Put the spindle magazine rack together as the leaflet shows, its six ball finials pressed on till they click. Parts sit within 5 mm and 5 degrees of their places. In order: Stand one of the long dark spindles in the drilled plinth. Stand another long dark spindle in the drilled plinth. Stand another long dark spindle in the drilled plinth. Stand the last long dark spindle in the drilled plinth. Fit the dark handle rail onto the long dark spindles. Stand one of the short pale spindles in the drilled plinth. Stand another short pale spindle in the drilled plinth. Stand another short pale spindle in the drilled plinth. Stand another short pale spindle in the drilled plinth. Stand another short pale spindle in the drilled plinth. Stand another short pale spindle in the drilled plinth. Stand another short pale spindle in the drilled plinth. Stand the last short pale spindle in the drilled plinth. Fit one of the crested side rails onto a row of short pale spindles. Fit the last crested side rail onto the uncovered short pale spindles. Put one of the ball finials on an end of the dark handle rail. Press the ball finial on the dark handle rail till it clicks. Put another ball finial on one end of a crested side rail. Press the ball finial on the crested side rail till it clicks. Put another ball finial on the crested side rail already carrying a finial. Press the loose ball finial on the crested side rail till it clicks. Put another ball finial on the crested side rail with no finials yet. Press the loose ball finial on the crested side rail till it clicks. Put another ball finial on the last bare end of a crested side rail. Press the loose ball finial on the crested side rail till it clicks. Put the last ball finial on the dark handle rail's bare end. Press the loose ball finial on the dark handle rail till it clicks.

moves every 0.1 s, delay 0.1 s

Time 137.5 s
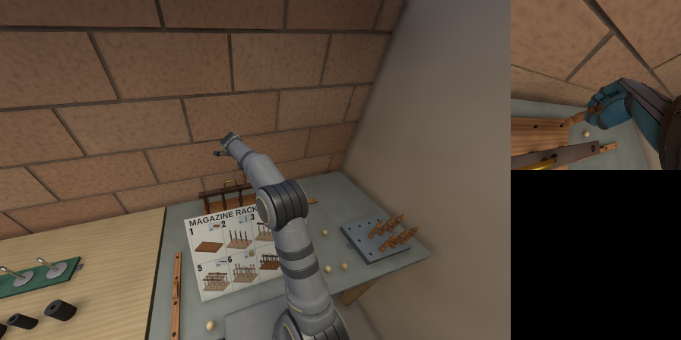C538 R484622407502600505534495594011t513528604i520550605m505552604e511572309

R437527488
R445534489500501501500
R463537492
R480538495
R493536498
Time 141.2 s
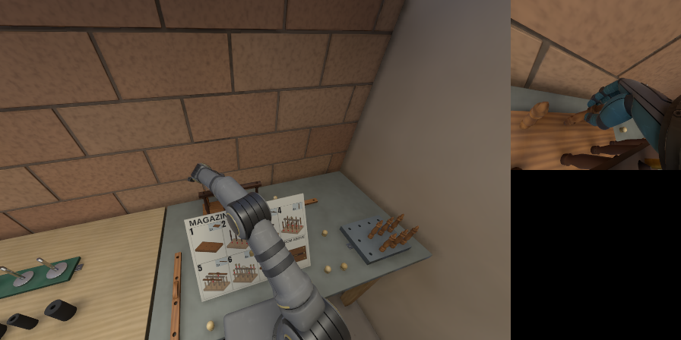C538 R457651402501600502536497593011t512528604i520550605m506553605e496588315

R502510501496500502500i500502500m500501500
Rt500498500i500503500m500502500
Rt500498500i500503500m500503500
Rt500494500i500507500m500505500
hold
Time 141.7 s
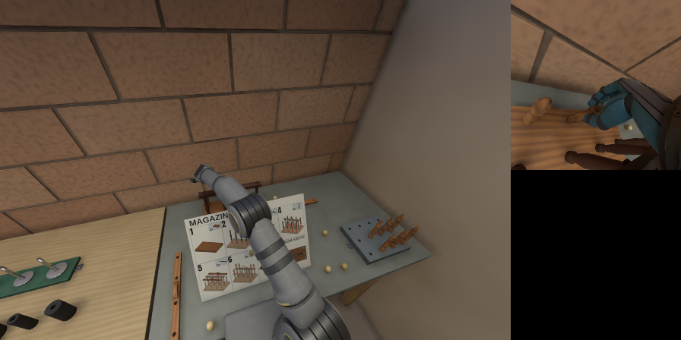C538 R458654402499600498536502593016t512525604i520553605m506555605e496589316

hold
Rt500498500
R501494500t500498500i500501500
R501483500
R501472500
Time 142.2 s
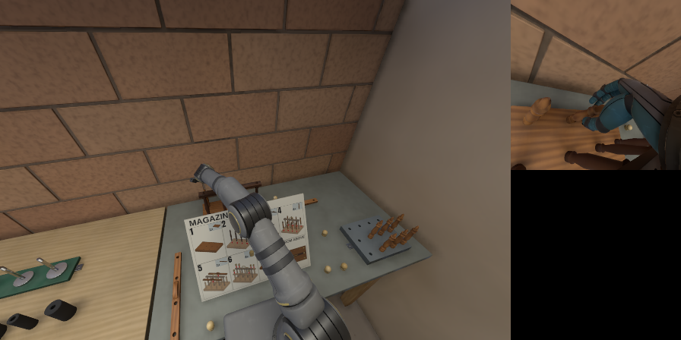C538 R458654402499600498536502593027t512520604i520559605m506559605e496589316

R501465500
R507461500500501500500
R520458500500502500500
R536458500500503500500
R551461500500503500500
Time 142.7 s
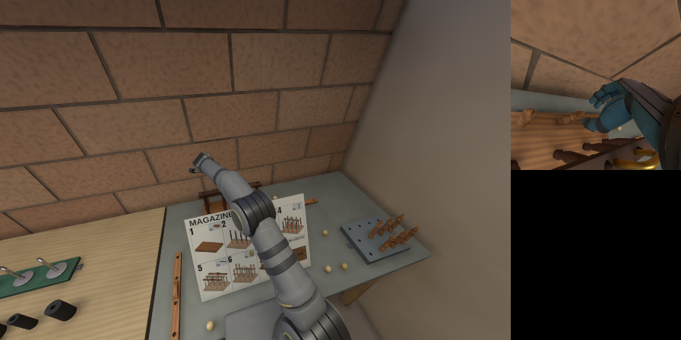C538 R462638402499600499537502593028t512519604i520559605m506559605e500583314

R561466499500504500500
R566470497501504499500e535466482
R569475494501504499500
R571480491501505499500
R572485487500505500500
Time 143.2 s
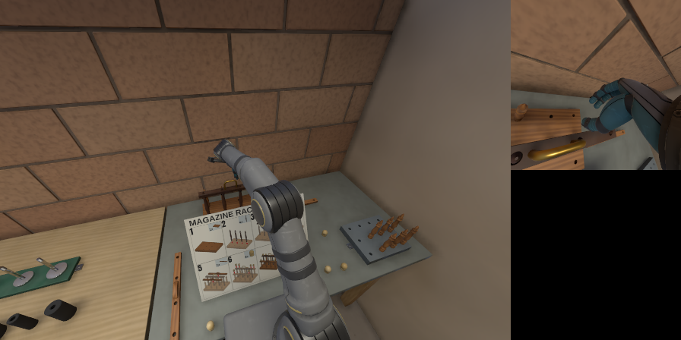C538 R487627401500600500542500591028t512519604i520559605m506559605e513569306

R572489484500505500500
R571492482500505499500
R571494480501505499500
R570496479501506499500
R571497478501506499500
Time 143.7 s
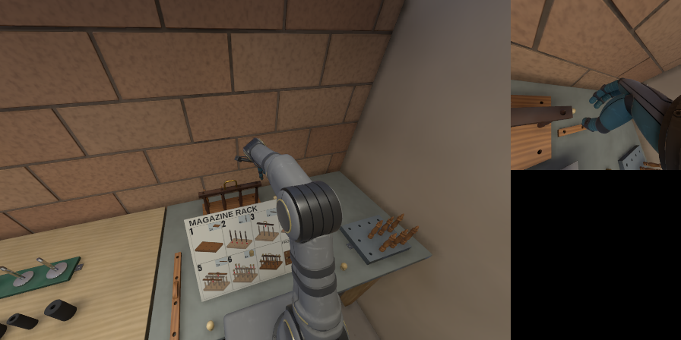C538 R512623395500600501547499588028t512519604i520559605m506559605e521562297

R570499477500506499500
R570500476500506499500
R569500475500506500500
R569501475500506500500
R569501475501506499500
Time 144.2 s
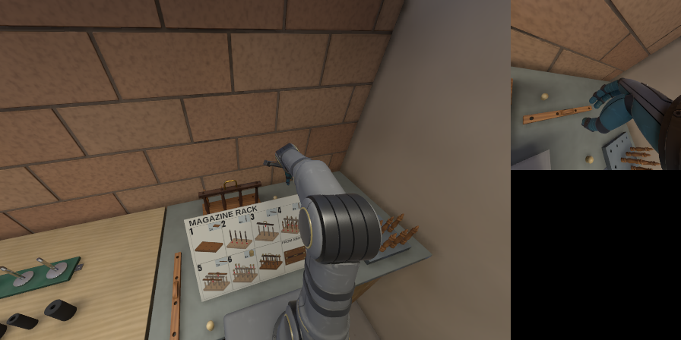C538 R540623386501600502554498584028t512519604i520559605m506559605e528557286

R569502475501506499500
R569502475501505499500
R569503474500505499500
R569504475500505499500
R569505474500505499500
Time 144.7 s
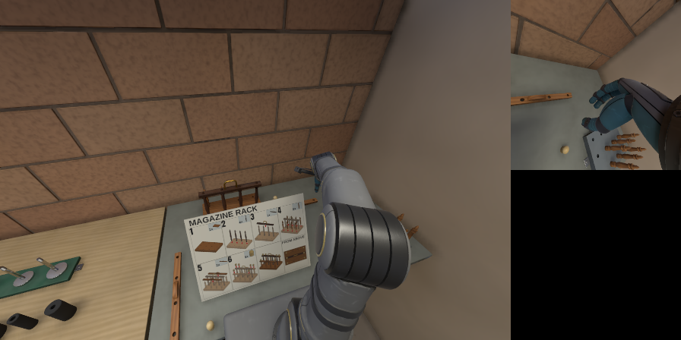C538 R569624374502600503561497579028t512519604i520559605m506559605e532556279

R569505475501505499500
R569505474501505499500
R569506474501505499500
R569508474500505499500
R568510474500504499500
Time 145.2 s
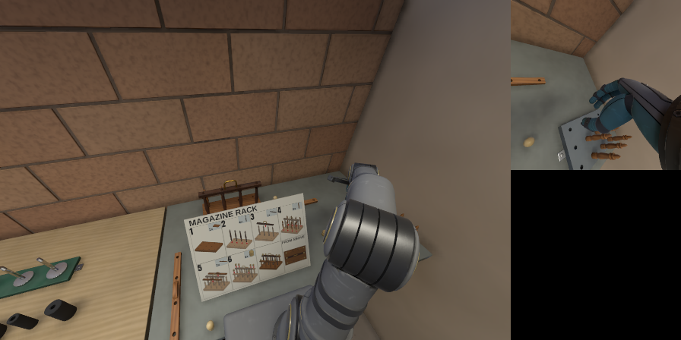C538 R594626365503600503566496575028t512519604i520559605m506559605e535556280

R567513474500504499500
R565517475
R560525476
R549531481
R532534488
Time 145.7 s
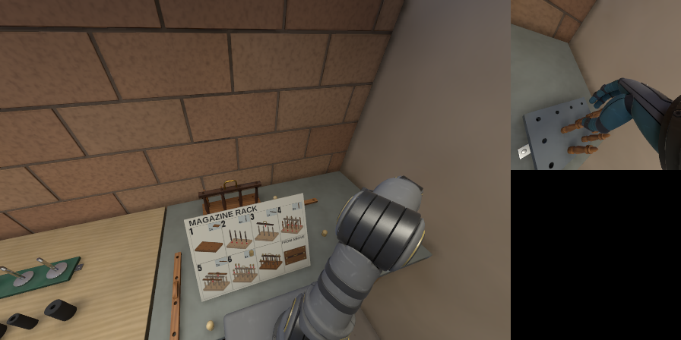C538 R621634354503600503569495573028t512519604i520559605m506559605e545560288

R516529494
R505519498
hold
hold
hold
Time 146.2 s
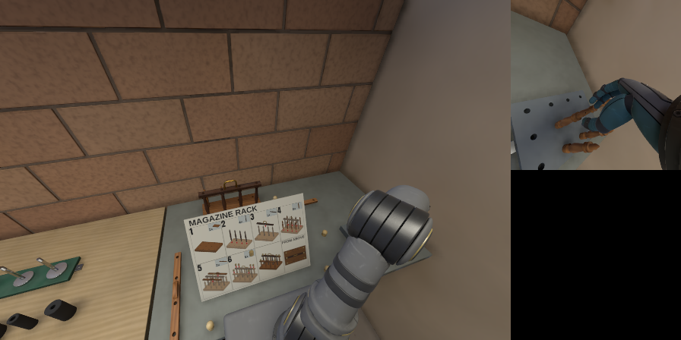C538 R625642353504600503569495573028t512519604i520559605m506559605e550562290

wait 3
R499500501
hold
hold
R499511501
R499522500
R499531500
R499532500t501502500i500498500m499497500
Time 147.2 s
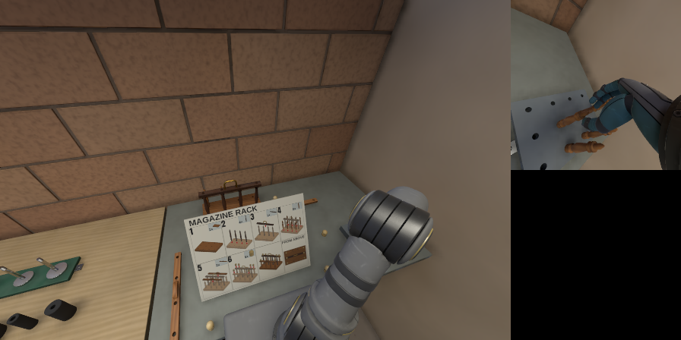C538 R625645353504600503569495573028t512519604i520559605m506559605e551562290

R499526500t501504500i500496500m499496500
R499517501m500496500
Rt500503500i500499500m500498499
Rt500500501i500499501m500499500
Rt500501500i500499500m500499500
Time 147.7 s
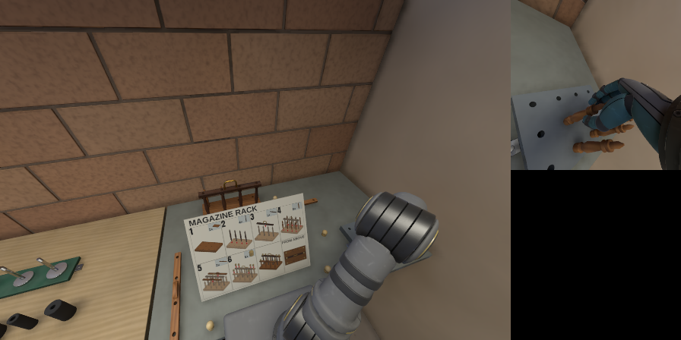C538 R625654353504600503569495573020t513523604i520556605m505555605e555564291

Rt500505499i500497499m500497499
Rt500504500i500495500m500496500
Rt500504500m500496500
Rt500500501i500496501m500499501
Rt500502499i500500499m500500499
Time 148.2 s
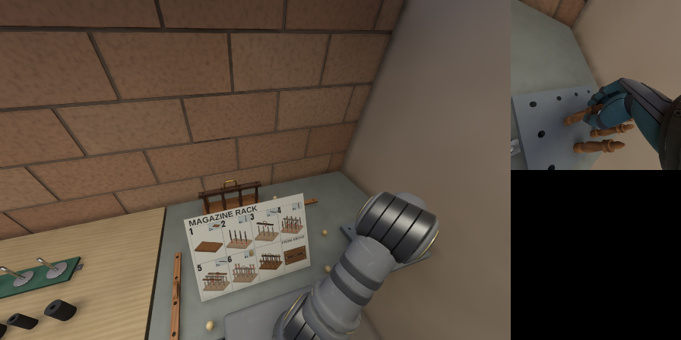C538 R625654353504600503569495573014t513526604i520552606m505552605e555564291

Rt500506498i499499499m500498499
hold
Ri499498499m500497499
Rt500504499i500497499
hold
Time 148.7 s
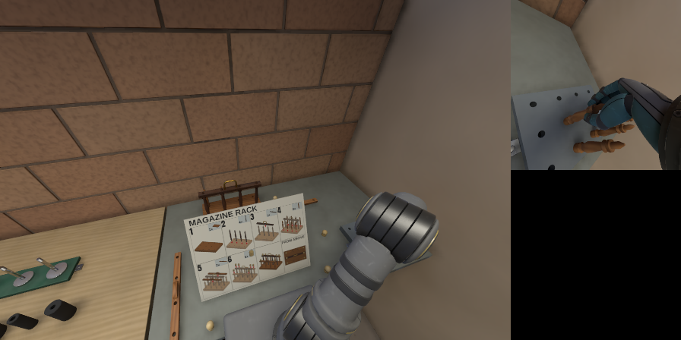C538 R625654353504600503569495573012t513527604i520552605m505552605e555564291

hold
R500488500
R500477500
R500466500
R499461501
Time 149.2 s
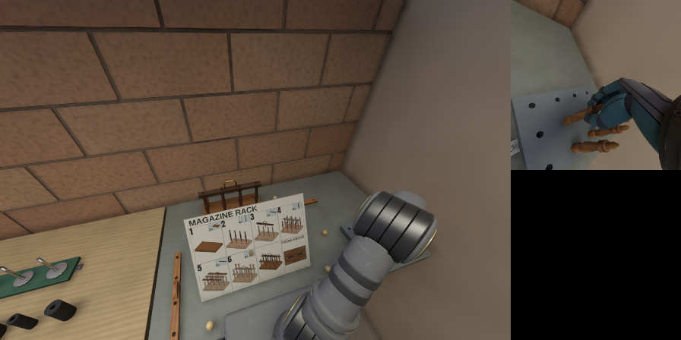C538 R625650353504600503569495573012t513527604i520551605m505552605e553564291

R496458503
R491456506
R476458513500498500500
R461461521500495501500
R447468528499493501500
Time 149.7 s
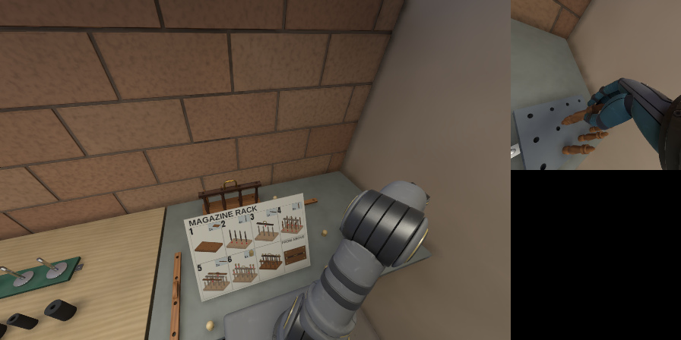C538 R619632356504600504567495574012t513527604i520551605m505552605e544559287

R440474531499492501500
R437480533499491500500
R436485534499490500500t500505499m500497499
R435488535499490501500t500506499m500496499
R434489535499490501500
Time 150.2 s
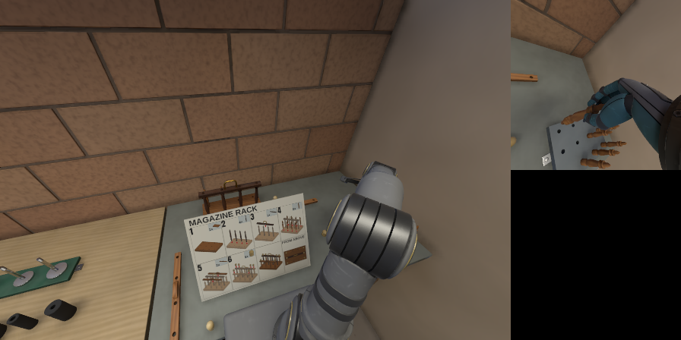C538 R597624367503600503559496581012t513527604i520551605m505552605e537557284

R434491535499489501500m500496498
R434492535499489500500t500507498i499497499m500495498
R434495535498488501500
R434496535499489501500
R434498535499488501500
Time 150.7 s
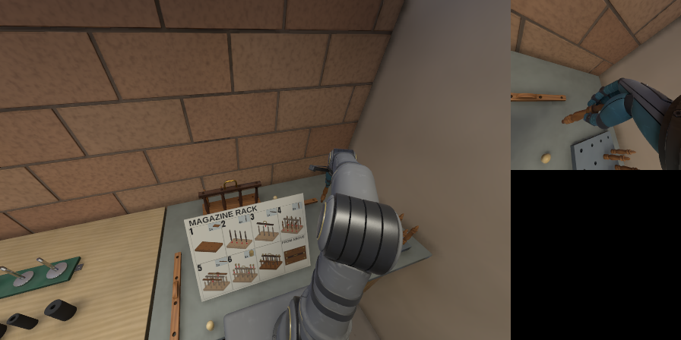C538 R569621382502600501545498589012t513527604i520551605m506551605e533557285

R434499535499488500500
R434501534499488500500
R433502533499488500500
R432503531499488500500
R431503529499488500500
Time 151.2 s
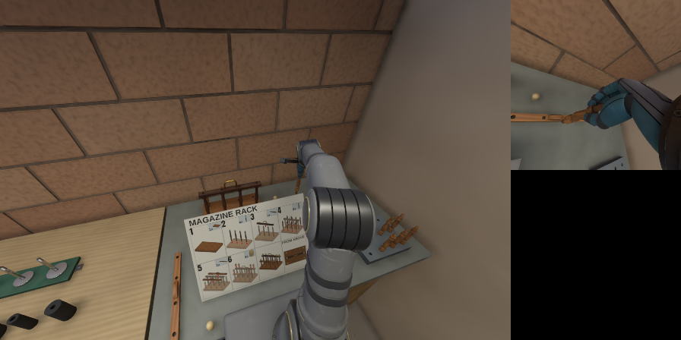C538 R546621394502600500532500595012t513527604i520551605m506551605e530559291

R431504526499489500500
R430504524499489501500
R429505521499489501500
R428505518499489501500
R428506514499490500500
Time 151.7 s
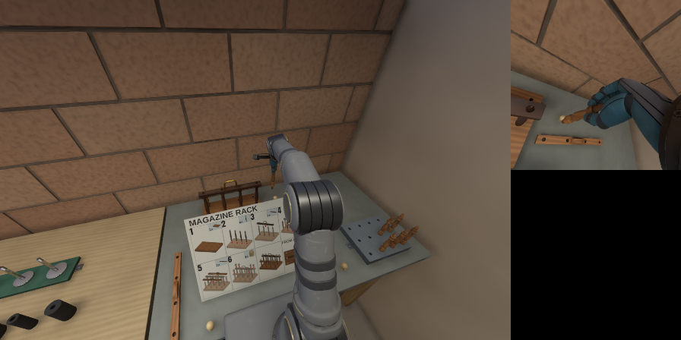C538 R518623404502600498517501599012t513527604i520551605m506551605e524563301

R427507511499490500500
R427509510499490500500
R428513509499491500500
R434521507499492500500
R442529506500493500500
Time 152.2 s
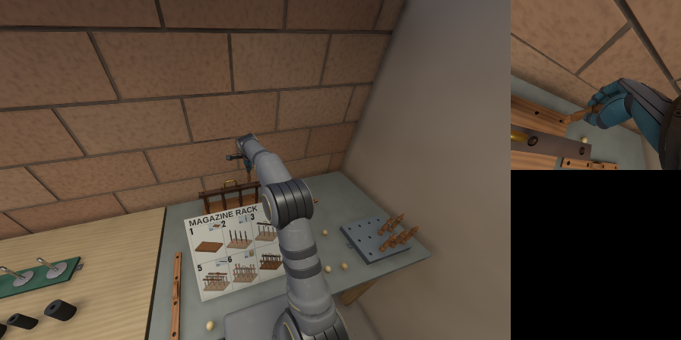C538 R487627409502600496502503600012t513527604i520551605m506551605e513572311

R461534504500495500500
R478536502t500508498i500498500
R493536501e498508507
R498533500
R501526500
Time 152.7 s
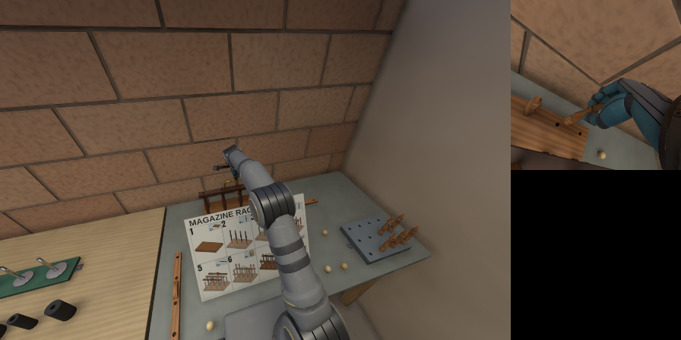C538 R477640410503600496498504600011t513528604i520552605m506551605e509578314

R501517500500499501500
R501509500
R501504500
hold
hold
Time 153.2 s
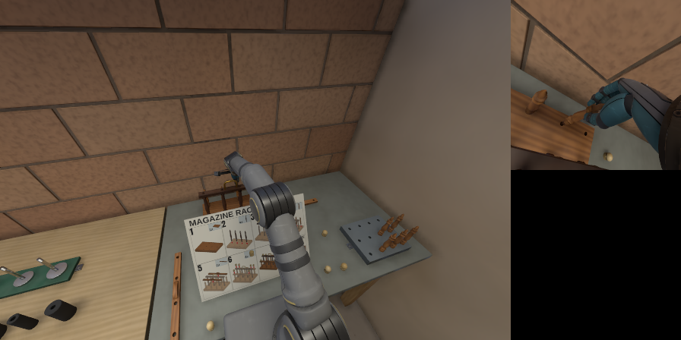C538 R476646410502600496497504600011t513528604i520552605m506551605e509579315

hold
hold
hold
hold
R502499500
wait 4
R501503500
R500506500
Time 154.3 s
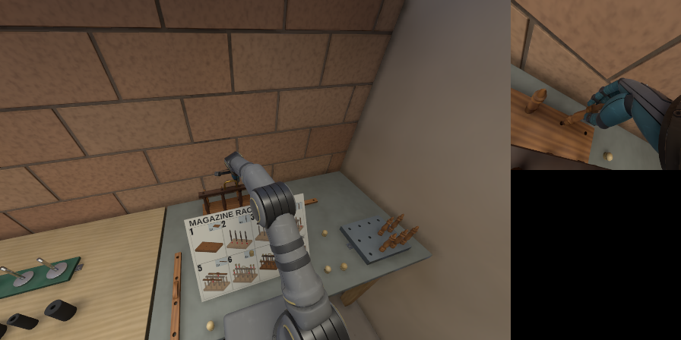C538 R477646410502600496497504600011t513528604i520552605m506551605e509579315

R500509500
R500509500
R501507500
hold
hold
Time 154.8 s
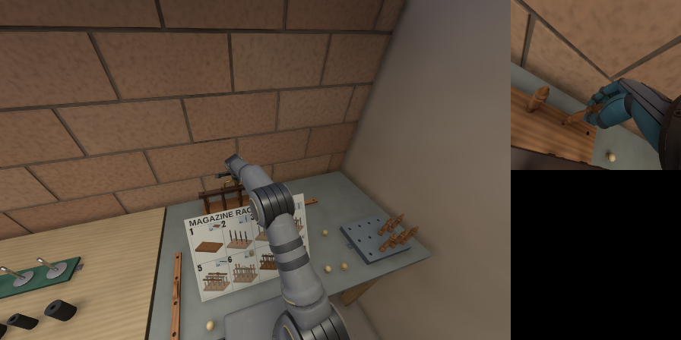C538 R477649410502600496497504600011t513528604i520552605m506551605e509580316

hold
hold
R501504498496500500500
R502509497492500499500
R503513497489501499500
R503514497489501500500t500506498m499496498
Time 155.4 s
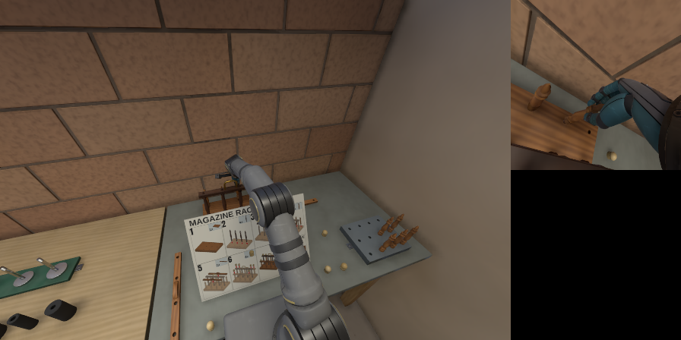C538 R477651409503600492497508600011t513528604i520552605m506551605e509582318

R502511498491500500500t500502500i500499500m500499500
Rt500499500i500501500m500501500
Rt500499500i500502500m501502500
Rt500499500i500502500m500503500
Rt500498500i500503500m500503500
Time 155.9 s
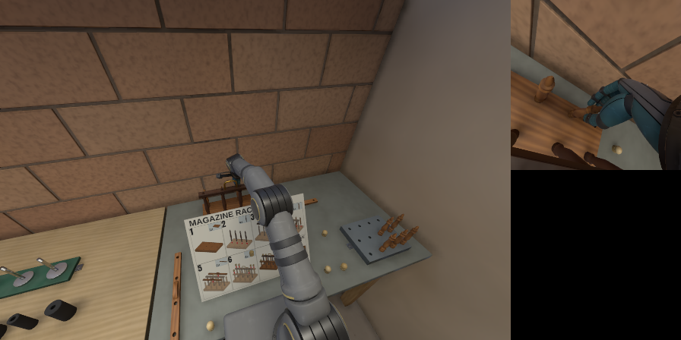C538 R478654408503598483498517598014t513526605i520553606m506552605e510585320

Rt500495500i500506500m500506500
Rt500494500
hold
hold
hold
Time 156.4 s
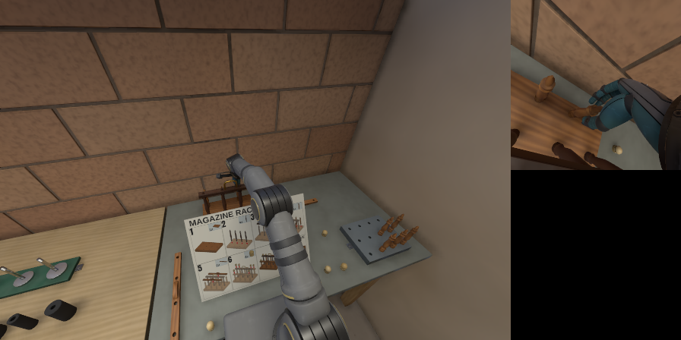C538 R478654408503598483498518598026t513520605i520559606m506559605e510585320

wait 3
R500488500
R500476500
R501465500
R503460499
R515456497
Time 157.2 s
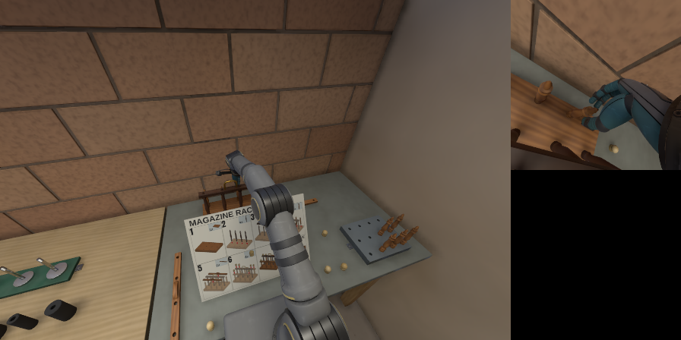C538 R477649408503598483498517598027t513520605i520559606m506559605e510584320

R528454494
R545456491
R556462487
R564470483
R568478479500501500500
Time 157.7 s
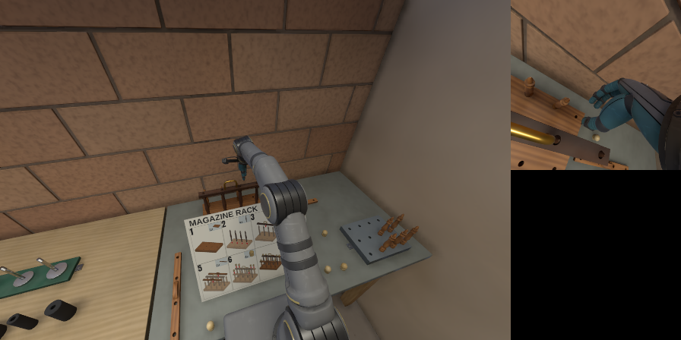C538 R491631405503598483498517598027t513520605i520559606m506559605e519572312

R570484476501503500500
R571488474501504500500
R571491473502505500500
R571493473502506500500
R570495473503507500500
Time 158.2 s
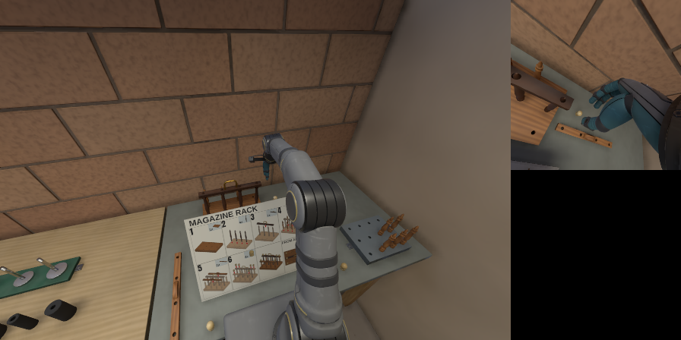C538 R518625396502599485502515599027t513520605i520559606m506559605e529562299

R570496472503508500500
R570497471503508500500
R570498471503509500500
R569498470503509500500
R569499470503509499500
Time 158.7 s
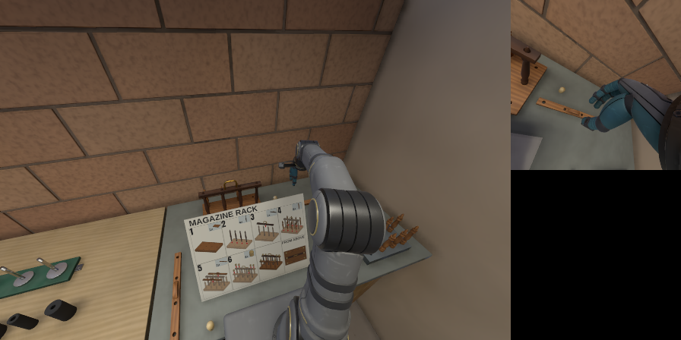C538 R543624386500599489511511599027t513520605i520559606m506559605e532558289

R568499469503509499500
R569500469503509499500
R568501468504509499500
R568502467504509499500
R567502465504509499500
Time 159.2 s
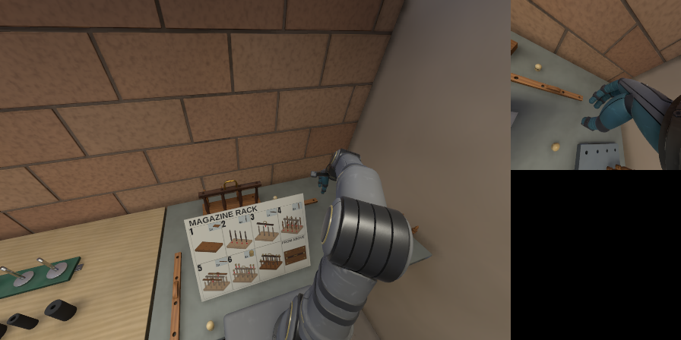C538 R570624374500600494523506597027t513520605i520559606m506559605e535556282

R566503465503509499500
R566504464503509499500
R565505463503509499500
R564507461503509499500
R563508460503508499500
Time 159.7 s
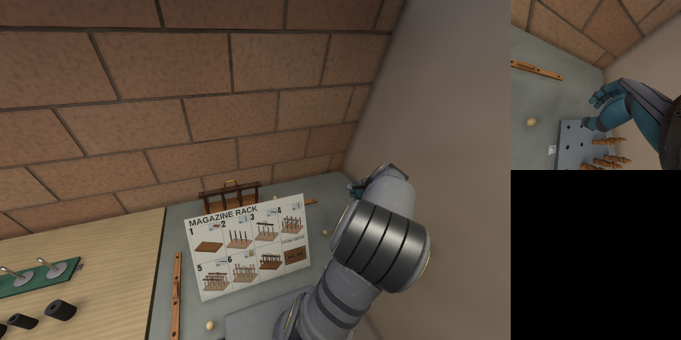C538 R599625358500600499536501593027t513520605i520559606m506559605e539557280

R562512460503508499500
R561516461503507498500
R557524463503507498500
R549531468502506499500
R534535477
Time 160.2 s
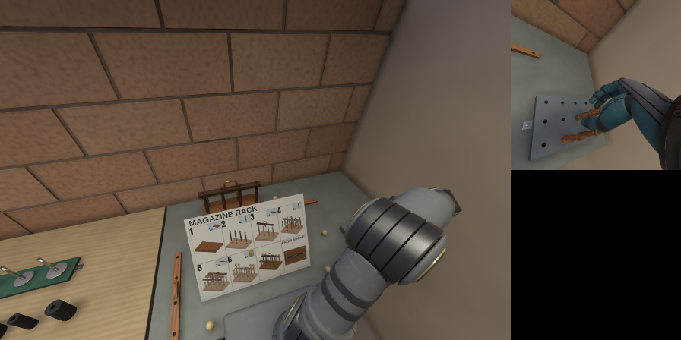C538 R620630344501600503544497590027t513520605i520559606m506559605e546559283

R519534487501503499500
R507525495
hold
hold
hold
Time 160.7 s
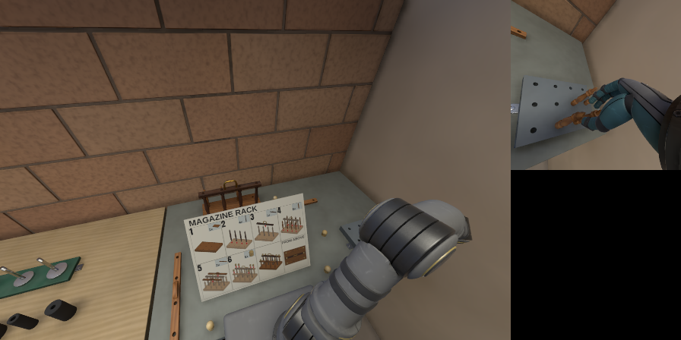C538 R629642338503600505548495588027t513520605i520559606m506559605e553562285

hold
hold
hold
hold
R499500501
R499500502
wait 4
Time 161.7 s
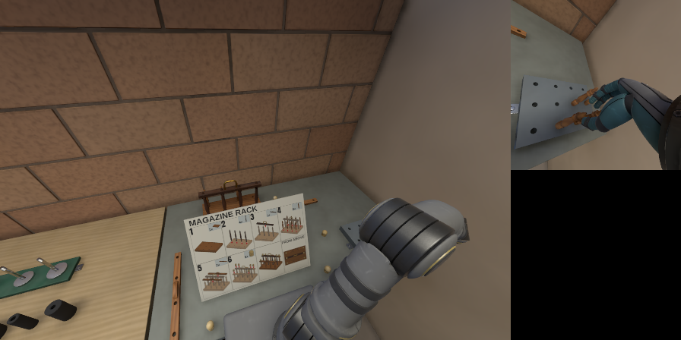C538 R629642339503600505548495588027t513520605i520559606m506559605e553562285

R500511500
R500522500
R500531500
R500531500t500504500i500496500m499498501
R499525501i500498499m499500500
R499516500t500508498i499496499m500497499
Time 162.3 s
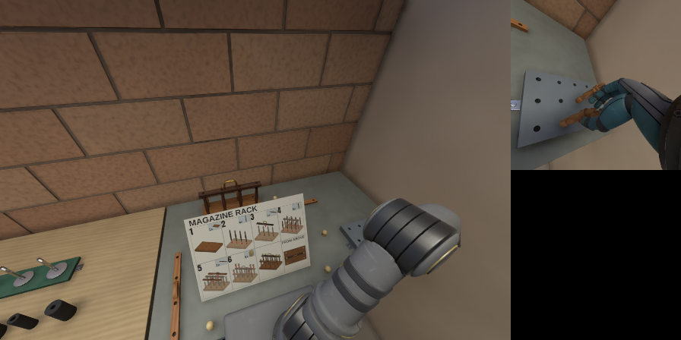C538 R629651338503600505548495588024t513521605i520558606m505558605e557564287

R499508501t500501500i500499500m500499500
Rt500503499i500498500m500498500
R500501501t500505499i500497500m500497500
Rt500502500m500496500
Rt500501501i500496500m500496500
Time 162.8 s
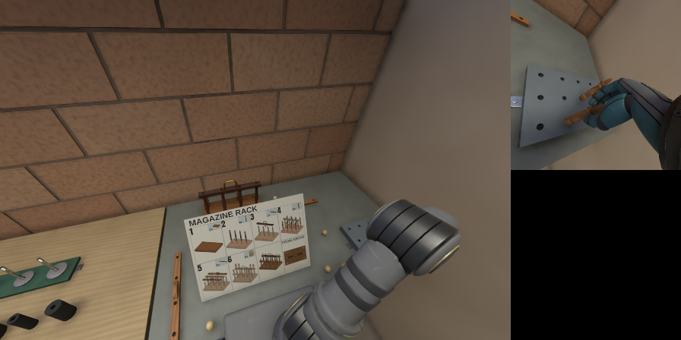C538 R629654338503600505548495588016t513526604i520555605m505556605e558564287

Rt500496501i500496500m500496500
Rt500498500i500498500m500498500
Rt500504499i500501500
Rt501509498i499499499m500498499
hold
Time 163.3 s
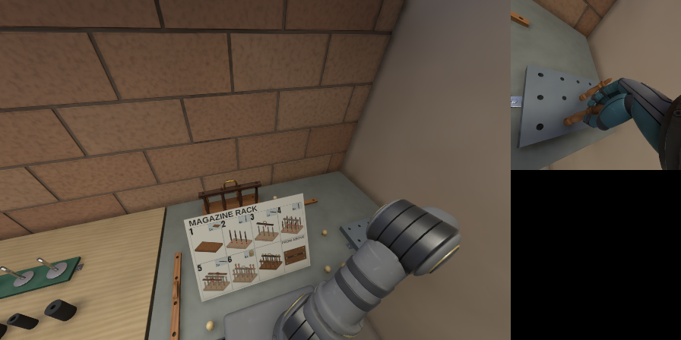C538 R629654338503600505548495588014t513525604i520551605m505552605e558564287

Ri499496499m500496498
hold
hold
R500488500t500506498i500497499
R500476500
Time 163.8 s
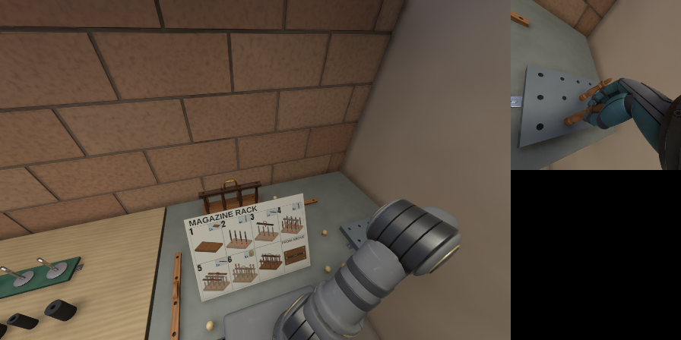C538 R629654338503600505548495588011t513528604i519551605m505552605e558565287

R500464501
R498459501
R495456504
R489454508
R476455518
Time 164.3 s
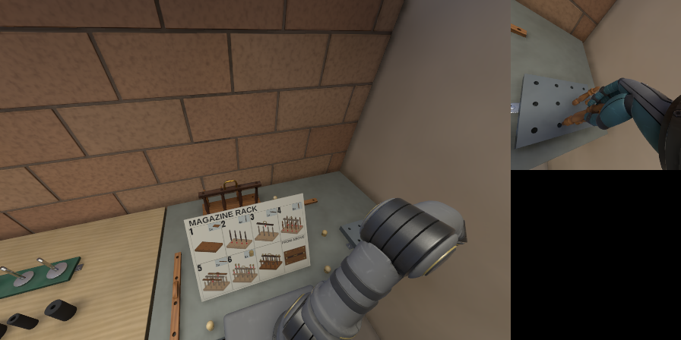C538 R629642339503600505548495588011t513528604i520551605m505552605e553561285

R462457528
R451463536
R444468540
R441474541
R439478542
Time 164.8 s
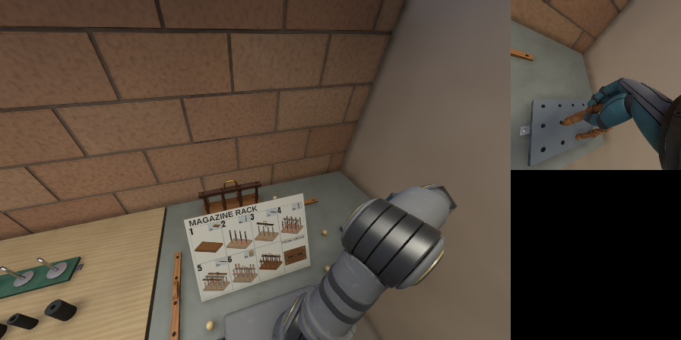C538 R613625350503600504548495588011t513528604i520551605m505552605e540557280

R437483542
R436486542
R435489541
R435491541
R434494540
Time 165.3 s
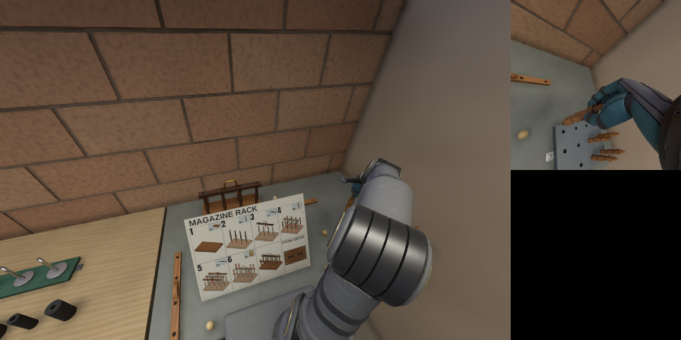C538 R591619365503600504548495588011t513528604i520551605m505552605e535555277

R434496540
R433498540
R433499539
R433500539
R433501538
